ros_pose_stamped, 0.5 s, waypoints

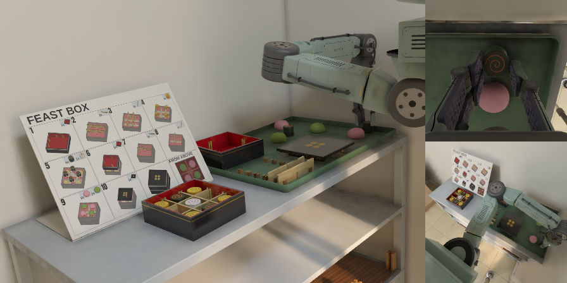R 544 -347 53, 0 -11 -99, -100 -1 0, 33. Base. Camera -222 1027 458, 71 -64 -28, -69 -72 -10
pose: {position: {x: 0.5444, y: -0.3467, z: 0.0528}, orientation: {x: 0.708, y: -0.704, z: 0.036, w: 0.039}}
gripper: {position: 0.0331}
base: {forward: 0.0000, left: 0.0000, turn_left: 0.000}

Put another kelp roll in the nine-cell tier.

pose: {position: {x: 0.5439, y: -0.3399, z: 0.0861}, orientation: {x: 0.709, y: -0.704, z: 0.037, w: 0.039}}
gripper: {position: 0.0326}
